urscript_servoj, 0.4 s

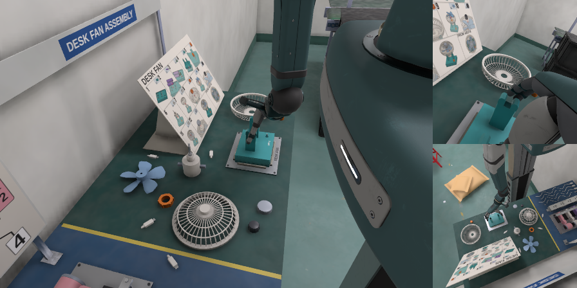R joints 74 80 107 -51 33, 224 -450 101, 36 -8 -93, -16 -99 2, 96, tips 15 -19 120, 21 112 121, 4 112 122. Torso joints 939. Base. Camera 222 256 608, 13 -77 -63, -99 -14 -4
servoj([1.2856, 1.4007, 1.8684, -0.8827, 0.5679])
rq_move(0)
set_thumb([0.015, -0.019, 0.120])
set_index([0.021, 0.112, 0.121])
set_middle([0.004, 0.112, 0.122])
set_torso([0.939])
set_base([0.000, 0.000, 0.0000])

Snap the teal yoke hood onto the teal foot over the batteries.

servoj([1.3130, 1.4521, 1.8470, -0.9371, 0.5662])
set_thumb([0.015, -0.018, 0.120])
set_base([0.000, 0.000, -0.0005])
